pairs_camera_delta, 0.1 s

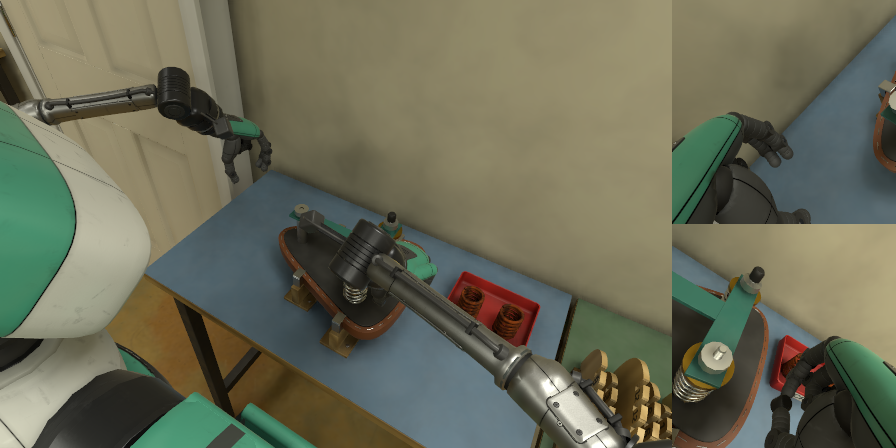R 91 109 684, 2 71 71, 66 -54 52, 3, tips 18 33 106, 19 59 108, 7 44 64, -10 41 57, -22 41 52. L -176 -108 859, -2 72 69, -71 48 -52, 50, tips 15 -14 124, 24 -79 126, 7 -79 125, -10 -40 66, -22 -39 60. Base. Camera 1514, 2 -73 -69

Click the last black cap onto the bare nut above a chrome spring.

R: position x=-20 y=-33 z=+4 rotation rx=+0.6 ry=-6.5 rz=-6.0 grip=-3 thumb thumb_x=+1 thumb_y=+10 thumb_z=-5 index index_x=+2 index_y=-11 index_z=-6 middle middle_x=+0 middle_y=+0 middle_z=-1 ring ring_x=+0 ring_y=+0 ring_z=+0 little little_x=+0 little_y=+0 little_z=+0 | L: position x=+0 y=+0 z=+0 grip=+1 thumb thumb_x=+0 thumb_y=+1 thumb_z=+0 index index_x=+0 index_y=+0 index_z=+0 middle middle_x=+0 middle_y=+0 middle_z=+0 ring ring_x=+0 ring_y=+0 ring_z=-1 little little_x=+0 little_y=+0 little_z=+0 | base forward=+0 left=+0 turn_left=+0.0
